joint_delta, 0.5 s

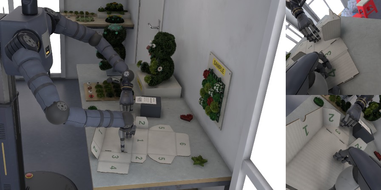R joints 46 43 -68 77 99 -55 -73, 512 -182 15, 3 3 -100, 4 100 3, 94, tips 15 -8 124, 21 101 125, 4 101 125, -12 102 122, -28 100 104. L joints 58 38 -92 78 115 -41 -75, 490 109 -1, 0 -10 -100, 0 100 -10, 29, tips 16 -16 107, 16 -77 107, 6 -43 74, -10 -40 66, -22 -39 60. Torso joints 771. Base. Camera 544 -1702 1038, 2 89 -45, 100 1 7

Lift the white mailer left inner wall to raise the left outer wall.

R500488485479487489497485t498505501i500500500m504493502r500501500l500501500 L512494483502508507505499t500500500i500500500m500500500r500500500l500500499 T499 B500500500
